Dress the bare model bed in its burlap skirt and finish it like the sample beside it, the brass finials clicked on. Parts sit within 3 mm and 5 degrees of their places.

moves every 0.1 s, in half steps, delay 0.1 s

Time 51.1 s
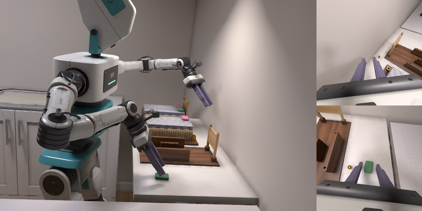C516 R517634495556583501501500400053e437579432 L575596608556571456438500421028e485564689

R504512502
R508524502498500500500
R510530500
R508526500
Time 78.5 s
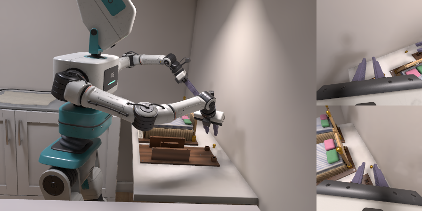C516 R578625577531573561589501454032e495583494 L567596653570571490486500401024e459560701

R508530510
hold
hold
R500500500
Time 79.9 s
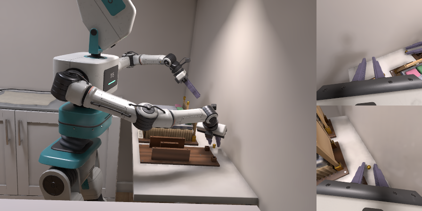C516 R584638582532573560588501453032e496586506 L567596653570571490486500401024e459560701

R500504502498502500500
hold
R500500500500500500468
hold
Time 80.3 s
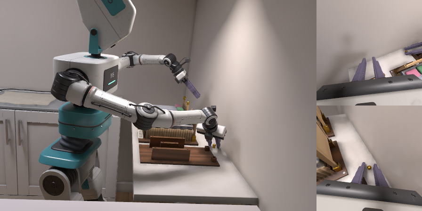C516 R584640583532574559588500452032e495587508 L567596652570571490486500401024e459560701

R500500500
hold
hold
hold
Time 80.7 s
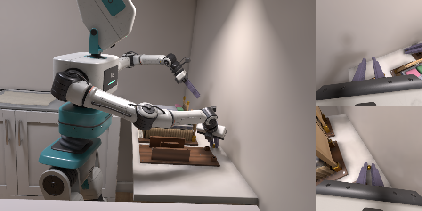C516 R584640582532573560588500452016e495587508 L567596652570571490486500401024e459560701

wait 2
R500478500
R498452502
R490426514
R480412532
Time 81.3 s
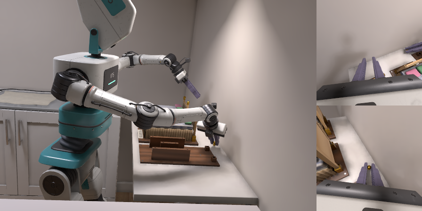C516 R584635583532573560588500452015e496585507 L567596652570571490486500401024e459560701

R467408552500498500500
R455410567500496500500
R445416575500492500500
R439426579500490500500
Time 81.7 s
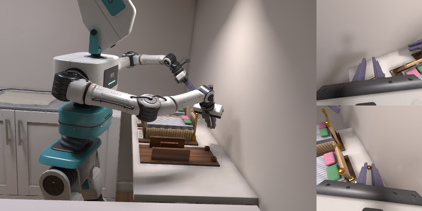C516 R577616593532573560588500453015e498576506 L567596652570571490486500401024e459560701

R433436583500492500500
R431446583500494500500
R437464571
R449484555
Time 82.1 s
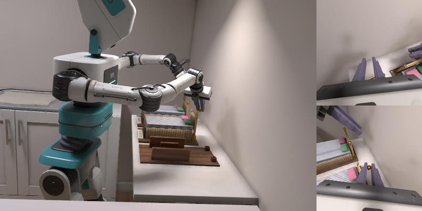C516 R563601611529574561591499458015e498569512 L567596653570571490486500401024e459560701

R470504530
R488516512
R496514502
hold
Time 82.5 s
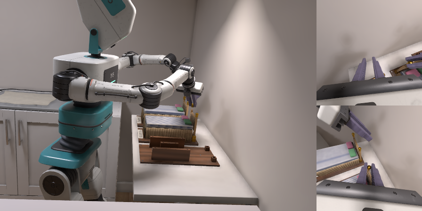C516 R555601619528574561591500459015e498568515 L567596652570571490486500401024e459560701

hold
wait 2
R502502500
hold
R500508500
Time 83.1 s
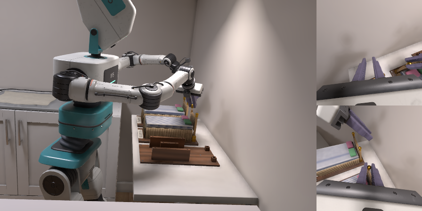C516 R556602618528574562591500459015e498569514 L567596652570571490486500401024e459560701

R500512500
R500512500
R500510500
R500508500
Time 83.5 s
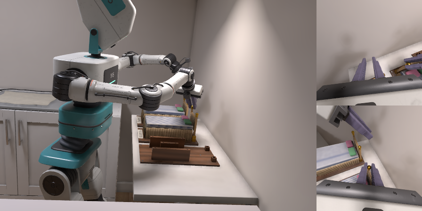C516 R556604619528574562591500459015e498570514 L567596652570571490486500401024e459560701

R500506500
R500504500
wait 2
R500510500
R500516500
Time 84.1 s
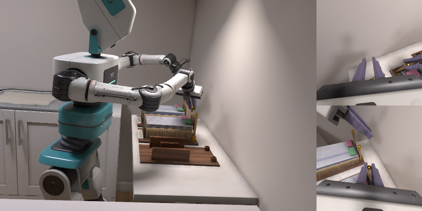C516 R556605619528573562591500459015e498570514 L567596652570571490486500401024e459560701

R500522500
R500528498
R500532498
hold
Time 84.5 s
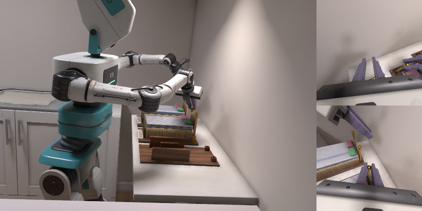C516 R555605619529572563591499459015e498571513 L567596652570570490486500401024e459560701

R500534498
hold
hold
R500538498
R500544498
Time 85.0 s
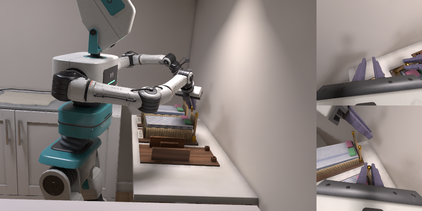C516 R555605619530571564591499459015e498572513 L567596652570570490486501401024e459560701

hold
hold
hold
R500528498
R500516498
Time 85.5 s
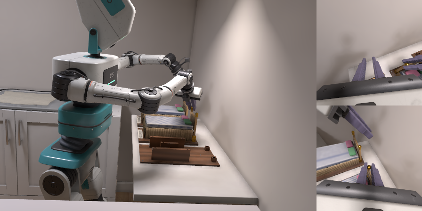C516 R555605619530571564591499459015e498572513 L567596652570570490486500401024e459560701

R500508498
R500500500
R500496500
R500492500
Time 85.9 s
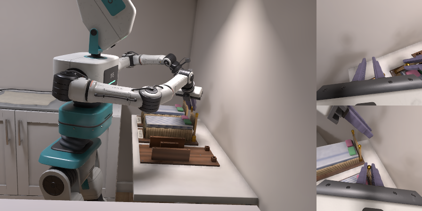C516 R556605619528573562591500459015e498571514 L567596653570571490486500401024e459560701

R500492500
hold
hold
hold
hold
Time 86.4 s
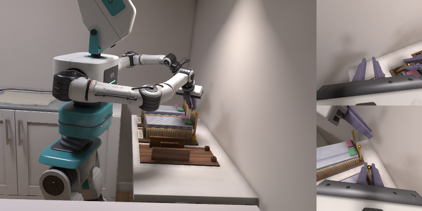C516 R556604619528574562591500459015e498570514 L567596652570571490486500401024e459560701

R500504500
R500506500
R500506500
R500504498500498500513
hold
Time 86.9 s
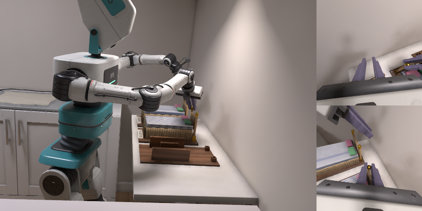C516 R556605619528573562591500459015e498571514 L567596652570571490486500401024e459560701

hold
hold
hold
hold
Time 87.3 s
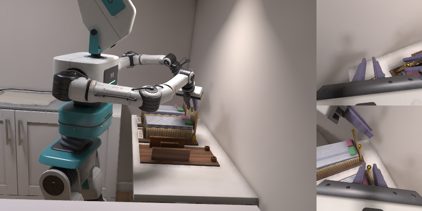C516 R556605619528573562591500460028e498571514 L567596653570571490486500401024e459560701

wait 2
R496486494
R494466486
R490440476
R486422470
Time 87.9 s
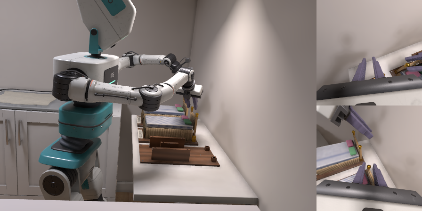C516 R555602617528573562591500460028e498569512 L567596653570571490486500401024e459560701

R484414468
R486414470
R490434478
R492456486
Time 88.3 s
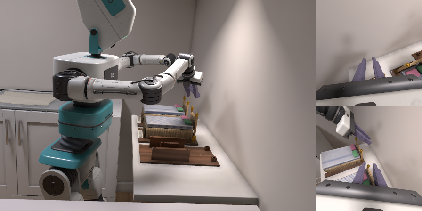C516 R552584610528573562591500459028e499560507 L567596652570571490486500401024e459560701

R498480492
R500494498
hold
hold
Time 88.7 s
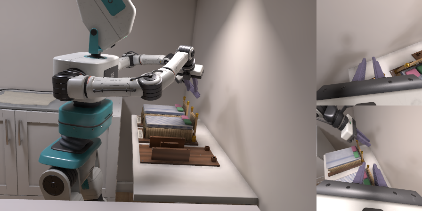C516 R551578608528573562591500459028e498557506 L567596652570571490486500401024e459560701

hold
hold
hold
hold
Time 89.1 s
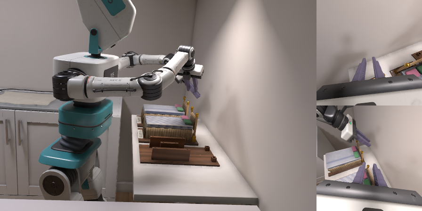C516 R551578608528573562591500460028e498557506 L567596652570571490486500401024e459560701

hold
hold
hold
hold
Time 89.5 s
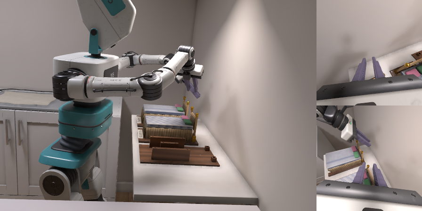C516 R551578608528573562591500460028e498557506 L567596653570571490486500401024e459560701

done
